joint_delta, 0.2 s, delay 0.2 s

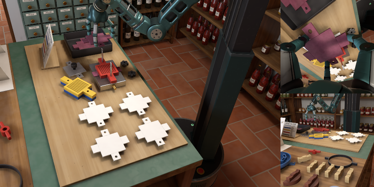R joints -2 28 105 -23 -99 -154, 542 -26 173, -1 0 -100, -82 58 1, 109, tips 0 -62 154, 58 33 153, -51 30 153. Torso joints 742. Base. Camera 363 1169 856, -3 -76 -65, -100 -1 6

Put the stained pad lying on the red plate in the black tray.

R613556334565637455485t500502500i485492501m510494500 B500500500
